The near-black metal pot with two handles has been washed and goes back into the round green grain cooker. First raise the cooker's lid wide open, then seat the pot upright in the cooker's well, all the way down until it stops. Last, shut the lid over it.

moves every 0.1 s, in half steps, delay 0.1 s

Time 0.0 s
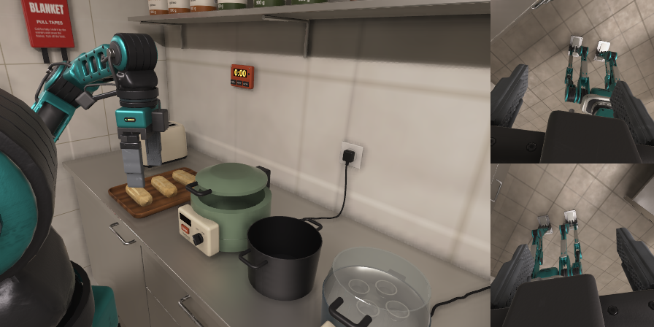C523 R476568273500600500496500400094e411531243 L454564386500600500496500400094e401529433

hold
L500504504499494498500
L501508513497486495494e498520524
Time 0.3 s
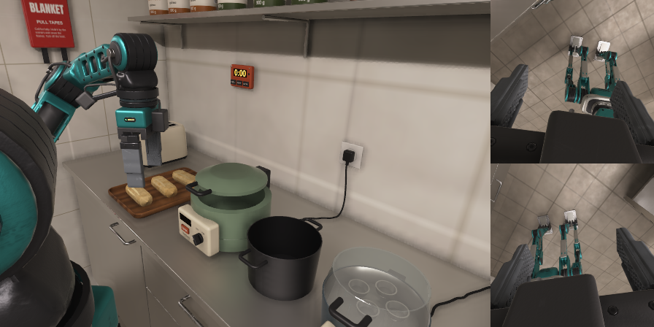C523 R476568273500600500496500400094e411531243 L454564386500600500497500400094e401529433

L501512522493478492500e498534540
L501518530491472489490e491538544
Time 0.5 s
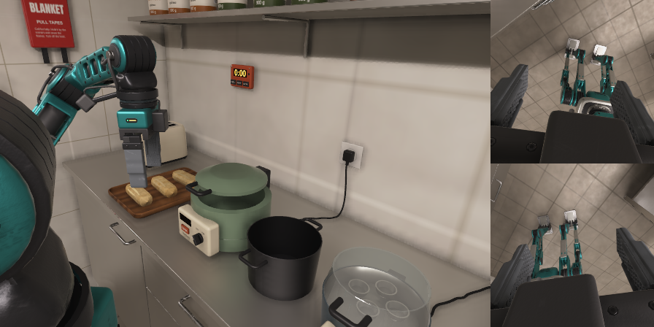C523 R476568272500600500496500400094e411531243 L454565388503600498504498400094e401530435

L502520531491470489500e487540545
L502518531493468488495e487542542
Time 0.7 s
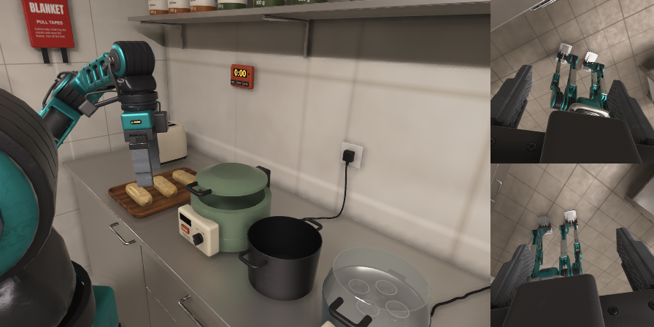C523 R476568273500600500496500400094e411531243 L455567392508600495515494401084e400535440

L502518531493468488500e484540540
L503518533490468487496e480538537
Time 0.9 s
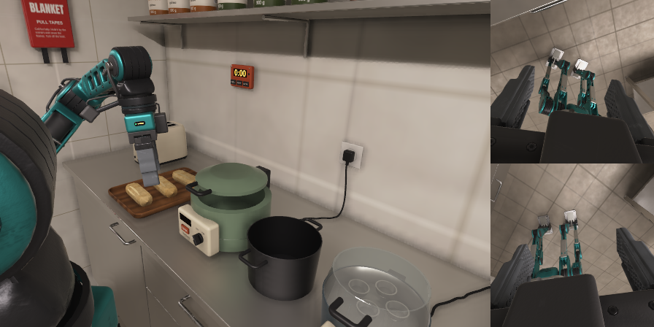C523 R476568273500600500496500400094e411532243 L455569395513599494527491404080e398539445

L503518533490468487500e482542536
L503518533491468489496e485546534
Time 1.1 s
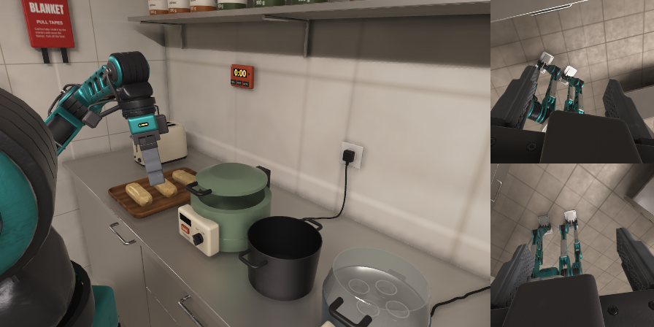C523 R476568273500600500496500400094e411531243 L455571399519598492538485409076e396544449

L503518533491468489500e483544531
L501518534493468488497e481544527
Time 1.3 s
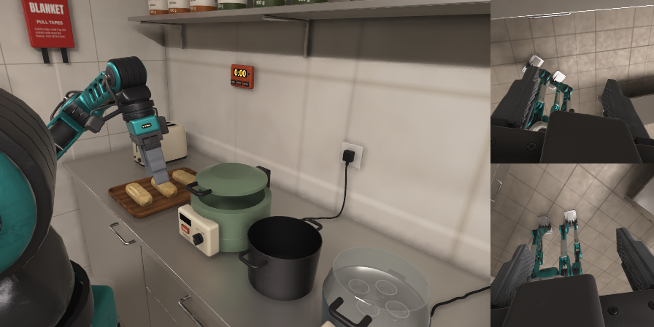C523 R476568273500600500496500400094e411531243 L456573403524597491548480415072e394549453

L501518534493468488500
L503518533491468489496
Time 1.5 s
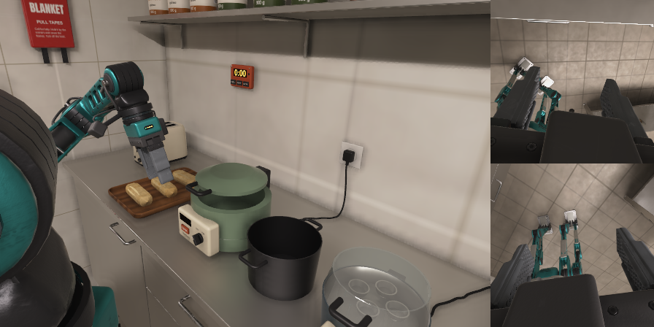C523 R476568273500600500496500400094e411531243 L456575406530595492557475422069e392554456

L503518533490468487500
L501518534492468486496
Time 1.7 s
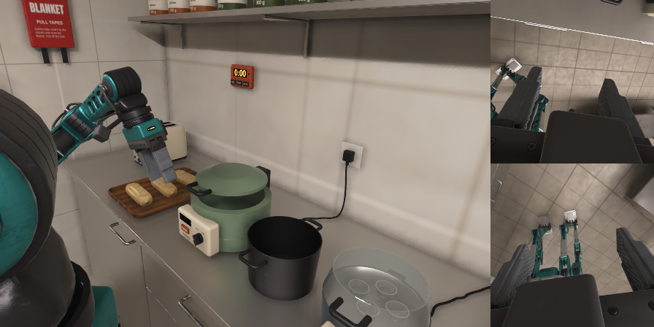C523 R476568273500600500496500400094e411532243 L456577410535593492565470431065e390558459

L500518535493468488500
L501518534491468489496
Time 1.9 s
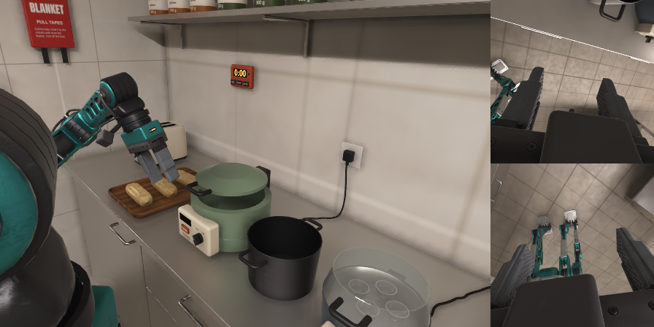C523 R476568273500600500496500400094e411532243 L456579414541591494572464441061e387563461

L502518536491468489500
L502518536493468488496
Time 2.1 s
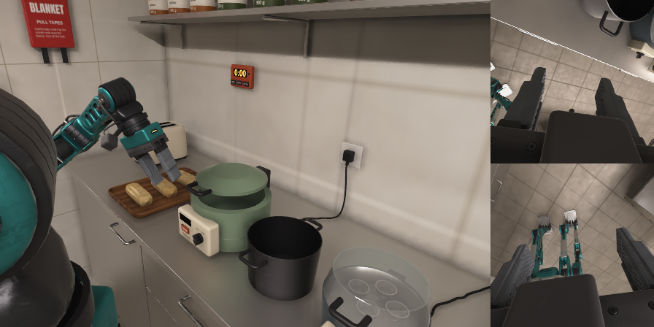C523 R476568273500600500496500400094e411532243 L457581418545589496577459451057e385568463

L501518534493468488500
L501518534491468489497
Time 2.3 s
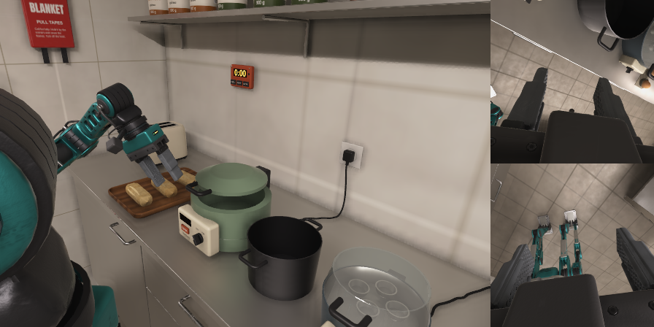C523 R476568273500600500496500400094e411532243 L457583422550587500580454462053e383572464

L501518537491468489500
L501518537491468489496
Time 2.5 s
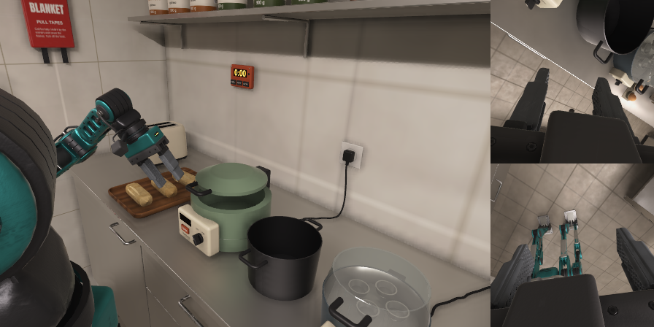C523 R476568273500600500496500400094e411532243 L457585426554584503582449475050e381577465

L501518537493468488500
L501516537492468486496
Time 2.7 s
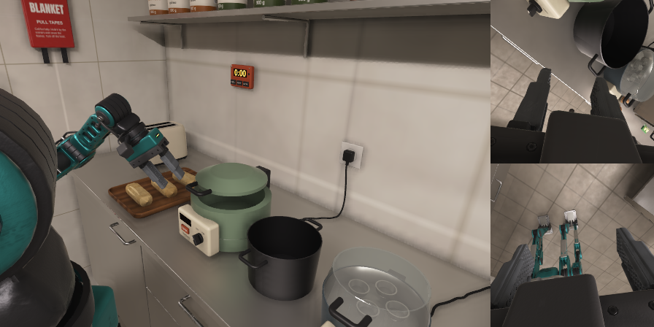C523 R476568273500600500496500400094e411532243 L457587430557582507582444487046e378581465

L501516537490468487500
L499518538491468489496
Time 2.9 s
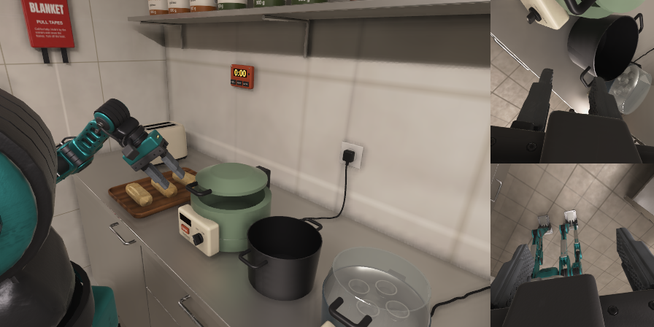C523 R476568273500600500496500400094e411532243 L457589434560579511580440499043e376585465

L499518538493468488500
L500518535493468488497
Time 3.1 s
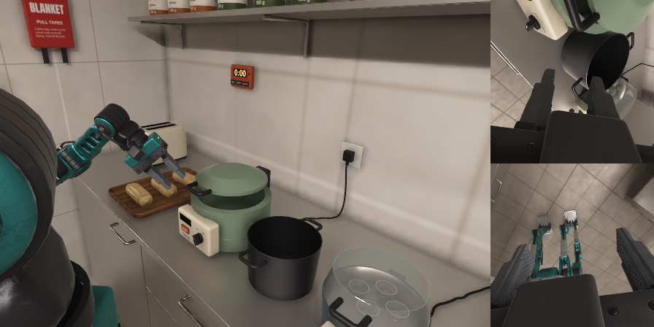C523 R476568273500600500496500400094e411532243 L457591438562577516577437511039e374589465

L500518535491468489500
L498518536491468489496
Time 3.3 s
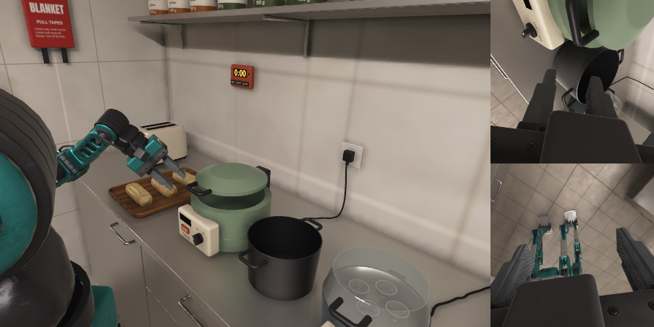C523 R476568273500600500496500400094e411532243 L457593442563575522571434522036e372592465

L498518536493468488500
L498518536493468488500
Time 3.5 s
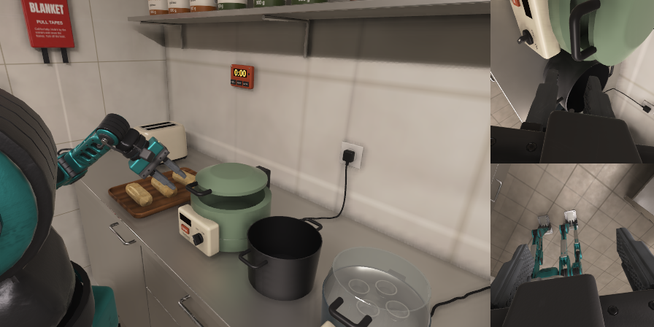C523 R476568273500600500496500400094e411532243 L457595446563573527565431533032e370595465

L499514531492474491500
L499512522494482494500
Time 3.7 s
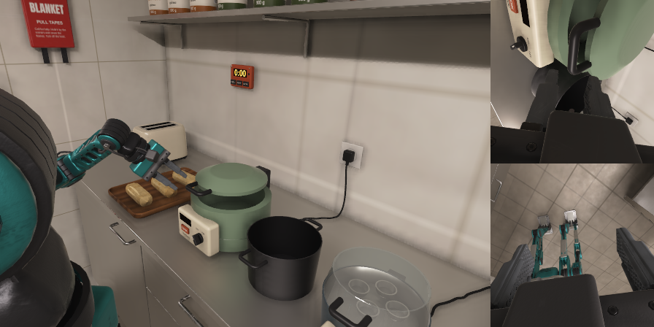C523 R476568273500600500496500400094e411532243 L457597450563571532557430542032e369597464

L498506513497488495500
L500502504
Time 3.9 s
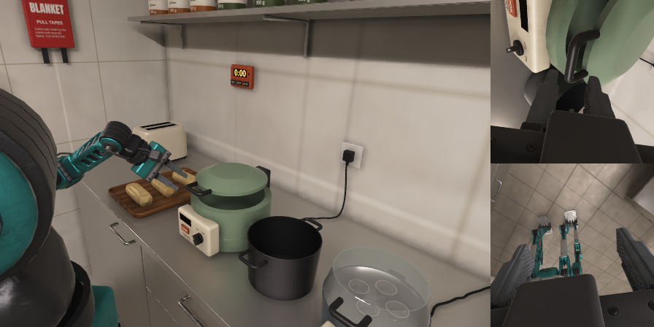C523 R476568273500600500496500400094e411532243 L457598452562570535553430547032e368598464

hold
hold
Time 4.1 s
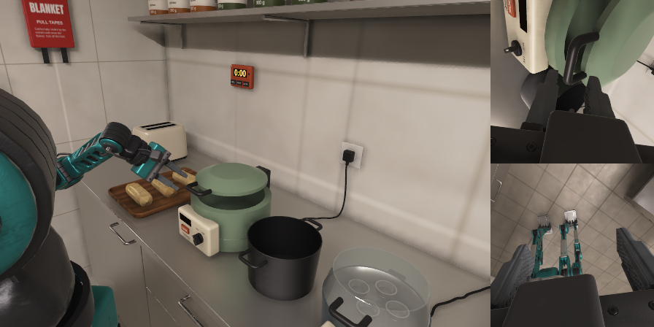C523 R476568273500600500496500400094e411532243 L457598453562570535552429548032e367598464

L503502501
L513516506
L526532513
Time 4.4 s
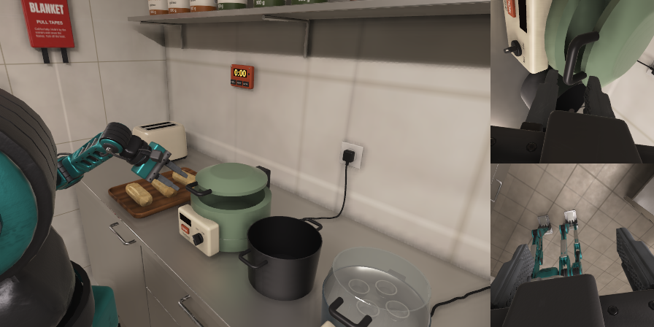C523 R476568273500600500496500400094e411532243 L457599453562570535552429548032e367598464

L531538514501498502500
L531536517
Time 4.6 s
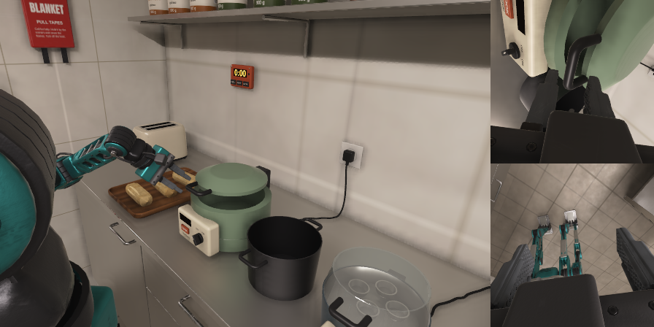C523 R476568273500600500496500400094e411532243 L460602454562570535552429548032e367598464

L527532514
L521526513
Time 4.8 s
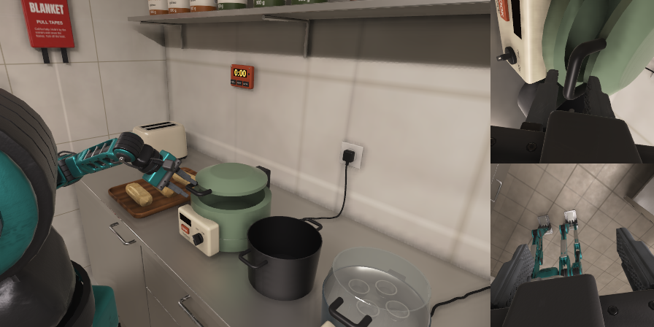C523 R476568273500600500496500400094e411532243 L463606456561570536552429548032e368596464

L512512509
L504504502
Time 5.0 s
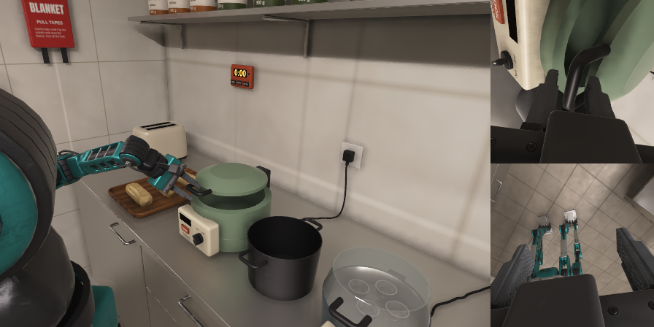C523 R476568273500600500496500400094e411532243 L466609457561570536552429548032e368595465

hold
L499500498499500498478
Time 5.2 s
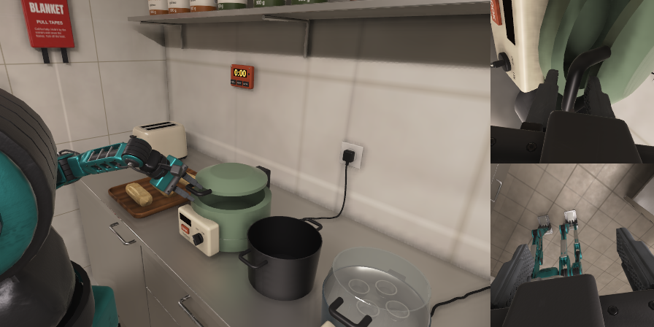C523 R476568273500600500496500400094e411532243 L466610458561570536552429548032e368595465

hold
L500500500500500500500
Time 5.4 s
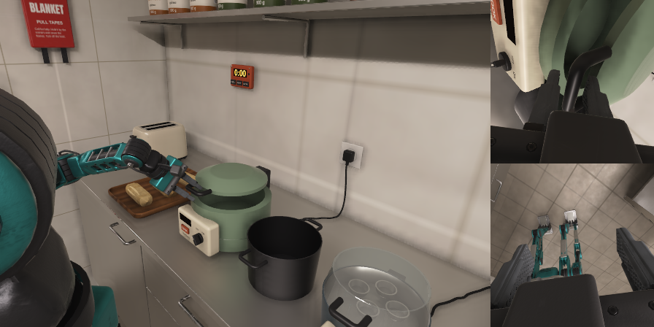C523 R476568273500600500496500400094e411532243 L466610458562570536552429548024e368596465

hold
hold
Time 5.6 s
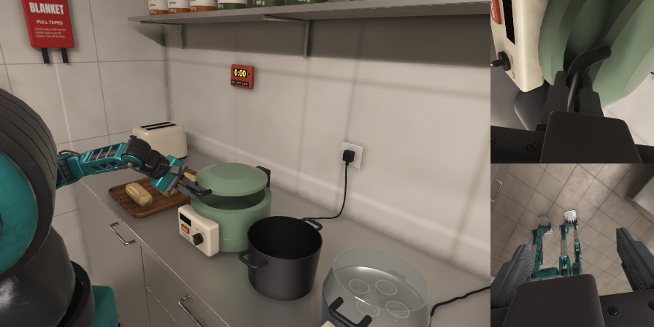C523 R476568273500600500496500400094e411532243 L466610458562570536551429548014e368596465

hold
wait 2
L503472501505502497500
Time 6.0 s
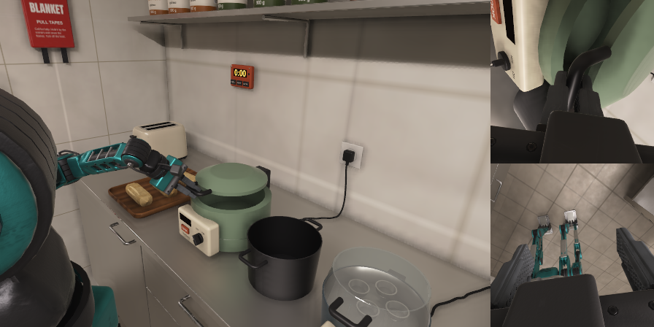C523 R476568273500600500496500400094e411532243 L466610458562570536551429549014e368596465

L505440504509502492500
L510410508514502485500
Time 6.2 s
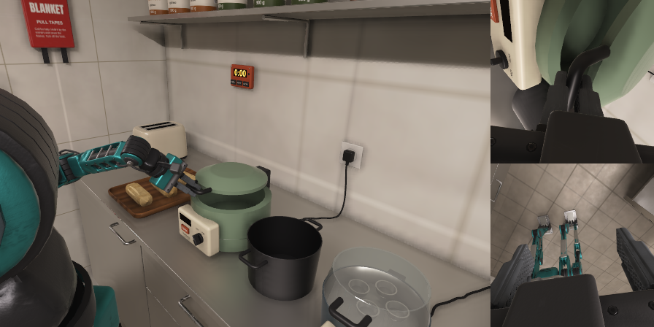C523 R476568273500600500496500400094e411532243 L466606458563568537550428547014e368595465

L515402514518502483500
L523400519518502483505
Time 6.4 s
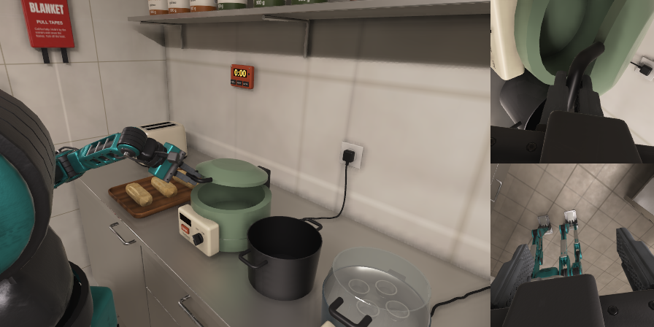C523 R476568272500600500496500400094e411532243 L467596459566563541546423543014e370593465

L529400525517502481500
L534402531517502481500
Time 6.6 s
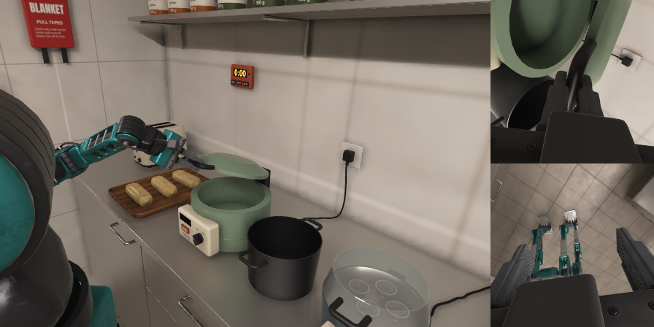C523 R475568273500600500496500400094e411532243 L470585461570556544541418539014e372590465

L538406533517500481500
L541410539517500481500
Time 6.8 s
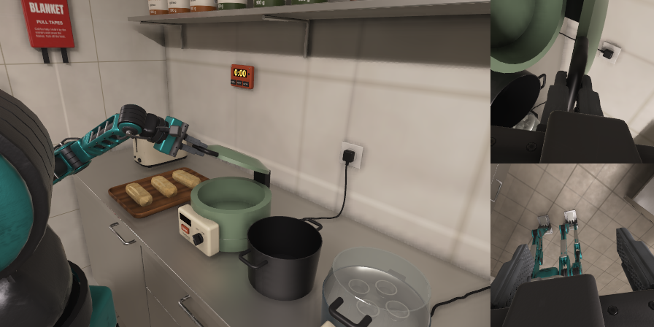C523 R475568273501600500496500400094e411532243 L473575464574549547536413534014e375587465

L545414541517500481500
L548420546517498481500
